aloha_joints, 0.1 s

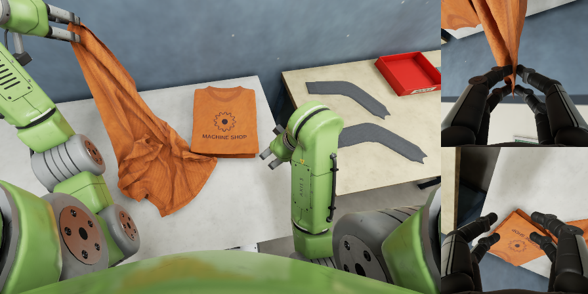R joints -6 -49 70 111 109 158 -14, 365 -174 211, 26 0 -97, -63 76 -17, 50, tips 19 -33 147, 18 33 147, -18 33 147, -18 -33 146. L joints 32 11 73 72 142 158 3, 560 357 470, 69 -12 -72, 18 98 0, 0, tips 19 8 148, 18 -8 149, -18 -10 148, -18 6 149. Torso joints 747. Base. Head 0 63. Camera 96 1 773, 45 0 -89, 0 -100 0
[0.556, 0.196, 1.271, 1.259, 2.487, 2.761, 0.061, 0.00, 0.019, 0.008, 0.148, 0.018, -0.008, 0.149, -0.018, -0.010, 0.148, -0.018, 0.006, 0.149, -0.108, -0.859, 1.223, 1.931, 1.906, 2.759, -0.253, 0.40, 0.019, -0.033, 0.147, 0.018, 0.033, 0.147, -0.018, 0.033, 0.147, -0.018, -0.033, 0.146, 0.747, 0.000, 0.000, 0.000, -0.001, 1.101]

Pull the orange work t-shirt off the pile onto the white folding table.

[0.587, 0.268, 1.256, 1.289, 2.555, 2.777, 0.101, 0.00, 0.019, -0.013, 0.138, 0.018, 0.022, 0.132, -0.018, 0.017, 0.133, -0.018, -0.023, 0.132, -0.108, -0.859, 1.223, 1.931, 1.906, 2.759, -0.253, 0.39, 0.019, -0.033, 0.147, 0.018, 0.034, 0.146, -0.018, 0.033, 0.146, -0.018, -0.033, 0.146, 0.747, 0.000, 0.000, 0.000, -0.001, 1.100]
